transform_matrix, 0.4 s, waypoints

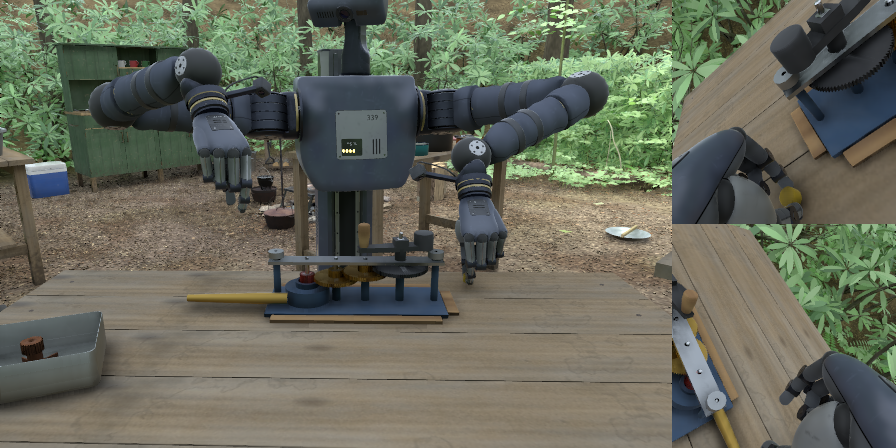R 519 -293 182, 0 0 -100, 95 33 0, 23, tips 15 20 124, 15 74 125, 6 44 74, -10 40 66, -22 39 60. L 517 105 25, 0 0 -100, -98 21 0, 4, tips 15 -33 124, 16 -60 125, 6 -44 71, -10 -40 63, -21 -39 57. Base. Camera 1305 -274 360, -95 17 -27, 18 98 -1
right matrix: -0.326 0.945 -0.002 0.519 0.945 0.326 0.001 -0.293 0.002 -0.001 -1.000 0.182; gripper: 0.023; thumb: 0.015 0.020 0.124; index: 0.015 0.074 0.125; middle: 0.006 0.044 0.074; ring: -0.010 0.040 0.066; little: -0.022 0.039 0.060
left matrix: -0.210 -0.978 -0.001 0.517 -0.978 0.210 0.002 0.105 -0.001 0.001 -1.000 0.025; gripper: 0.004; thumb: 0.015 -0.033 0.124; index: 0.016 -0.060 0.125; middle: 0.006 -0.044 0.071; ring: -0.010 -0.040 0.063; little: -0.021 -0.039 0.057
base: 0.000 0.000 0.000

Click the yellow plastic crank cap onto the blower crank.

right matrix: -0.326 0.945 -0.001 0.519 0.945 0.326 0.001 -0.293 0.001 -0.001 -1.000 0.181; gripper: 0.024; middle: 0.006 0.043 0.074
left matrix: -0.202 -0.979 0.002 0.524 -0.979 0.202 0.002 0.083 -0.002 -0.002 -1.000 0.095; gripper: 0.000; thumb: 0.017 -0.048 0.119; index: 0.018 -0.045 0.120; middle: 0.006 -0.044 0.068; ring: -0.010 -0.040 0.059; little: -0.020 -0.040 0.054
